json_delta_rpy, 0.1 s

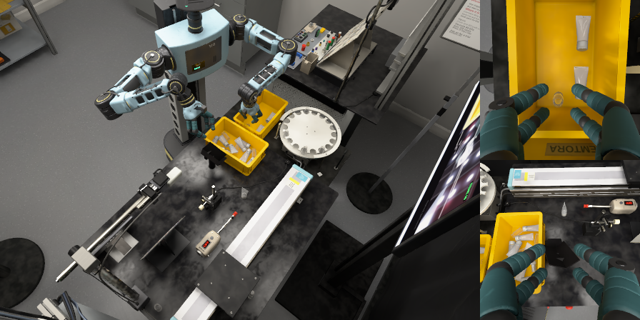R 467 -231 1065, 55 15 -82, 26 -97 0, 36, tips 19 -26 131, 19 26 131, -19 26 131, -19 -26 131. L 402 77 882, -8 25 -97, 96 29 0, 29, tips 19 22 131, 19 -23 131, -19 -22 131, -19 23 131. Base. Camera 1145 -636 2110, -39 35 -85, 60 80 5

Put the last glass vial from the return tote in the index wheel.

{"left": {"position": {"x": -0.1, "y": -0.4, "z": -8.1}, "rotation": {"roll": 0.1, "pitch": 0.1, "yaw": 0.0}, "grip": 0.25}}
